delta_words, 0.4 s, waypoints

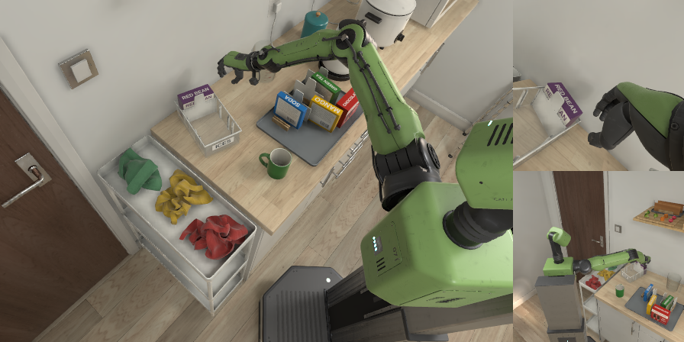R -16 862 909, -19 96 20, -84 -27 48, 31, tips 15 24 124, 23 70 125, 6 69 125, -10 40 66. Base. Camera 1049, 9 85 51, 100 -10 0

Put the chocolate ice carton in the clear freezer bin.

R right 5 up 2 away 1 tipaway 0t500500500i500500500m499500500r500500500 B417508379
